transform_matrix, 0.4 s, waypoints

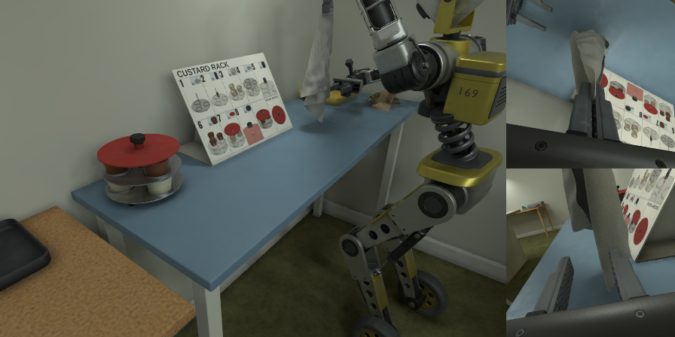R 419 -37 126, -18 98 0, 98 18 0, 40. L 398 100 416, 0 0 -100, -40 91 0, 2. Base. Camera -344 1077 463, 66 -59 -46, -66 -75 0
right matrix: 0.004 0.984 -0.179 0.419 -0.004 0.179 0.984 -0.037 1.000 -0.003 0.005 0.126; gripper: 0.040
left matrix: -0.915 -0.404 -0.002 0.398 -0.404 0.915 -0.002 0.100 0.003 -0.001 -1.000 0.416; gripper: 0.002
base: 0.000 0.000 0.000

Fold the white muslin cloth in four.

right matrix: -0.003 0.984 -0.179 0.420 0.004 0.179 0.984 -0.037 1.000 0.002 -0.005 0.128; gripper: 0.041
left matrix: -0.834 -0.552 -0.002 0.404 -0.552 0.834 -0.003 0.100 0.003 -0.001 -1.000 0.416; gripper: 0.000
